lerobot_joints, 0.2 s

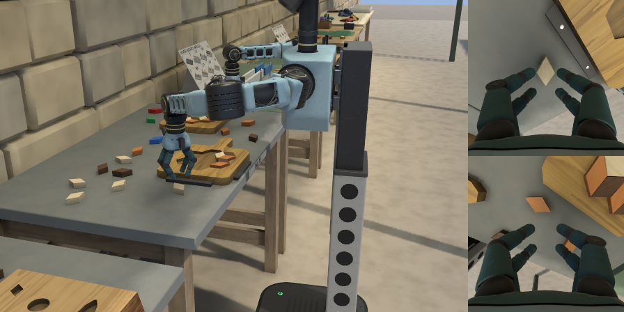R joints 80 87 -80 118 -90 90 -86, 390 -374 116, 0 1 -100, 45 -89 -1, 31, tips 19 -24 131, 19 23 131, -19 24 131, -19 -24 131. L joints 104 66 -114 117 -91 77 -85, 418 264 69, 0 0 -100, -72 -69 0, 31, tips 18 24 131, 19 -23 131, -19 -24 131, -19 24 131. Torso joints 710. Base. Camera -93 1655 672, 22 -91 -35, -97 -23 -1
{"right_j1.pos": 79.6, "right_j2.pos": 86.8, "right_j3.pos": -79.6, "right_j4.pos": 118.0, "right_j5.pos": -90.1, "right_j6.pos": 89.9, "right_j7.pos": -85.9, "right_grip.pos": 28, "right_thumb_x.pos": 18.6, "right_thumb_y.pos": -24.0, "right_thumb_z.pos": 130.9, "right_index_x.pos": 18.6, "right_index_y.pos": 23.5, "right_index_z.pos": 131.0, "right_middle_x.pos": -18.6, "right_middle_y.pos": 23.6, "right_middle_z.pos": 131.1, "right_ring_x.pos": -18.6, "right_ring_y.pos": -23.8, "right_ring_z.pos": 130.8, "left_j1.pos": 103.8, "left_j2.pos": 65.7, "left_j3.pos": -114.5, "left_j4.pos": 117.4, "left_j5.pos": -90.6, "left_j6.pos": 76.6, "left_j7.pos": -85.4, "left_grip.pos": 28, "left_thumb_x.pos": 18.2, "left_thumb_y.pos": 23.6, "left_thumb_z.pos": 130.9, "left_index_x.pos": 18.6, "left_index_y.pos": -23.5, "left_index_z.pos": 130.9, "left_middle_x.pos": -18.6, "left_middle_y.pos": -23.5, "left_middle_z.pos": 130.8, "left_ring_x.pos": -18.6, "left_ring_y.pos": 23.8, "left_ring_z.pos": 131.2, "t1.pos": 710.2, "forward.pos": 0.0, "left.pos": 0.0, "turn_left.pos": 0.0}

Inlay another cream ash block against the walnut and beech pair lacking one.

{"right_j1.pos": 79.2, "right_j2.pos": 87.6, "right_j3.pos": -79.4, "right_j4.pos": 116.0, "right_j5.pos": -90.4, "right_j6.pos": 90.0, "right_j7.pos": -88.7, "right_grip.pos": 28, "right_thumb_x.pos": 18.4, "right_thumb_y.pos": -23.6, "right_thumb_z.pos": 130.9, "right_index_x.pos": 18.6, "right_index_y.pos": 23.7, "right_index_z.pos": 130.8, "right_middle_x.pos": -18.6, "right_middle_y.pos": 23.7, "right_middle_z.pos": 130.9, "right_ring_x.pos": -18.6, "right_ring_y.pos": -23.9, "right_ring_z.pos": 130.7, "left_j1.pos": 103.8, "left_j2.pos": 65.7, "left_j3.pos": -114.5, "left_j4.pos": 117.4, "left_j5.pos": -90.6, "left_j6.pos": 76.6, "left_j7.pos": -85.4, "left_grip.pos": 28, "left_thumb_x.pos": 18.2, "left_thumb_y.pos": 23.6, "left_thumb_z.pos": 130.9, "left_index_x.pos": 18.6, "left_index_y.pos": -24.4, "left_index_z.pos": 131.3, "left_middle_x.pos": -18.6, "left_middle_y.pos": -24.2, "left_middle_z.pos": 131.2, "left_ring_x.pos": -18.6, "left_ring_y.pos": 23.8, "left_ring_z.pos": 131.3, "t1.pos": 710.2, "forward.pos": 0.0, "left.pos": 0.0, "turn_left.pos": 0.0}
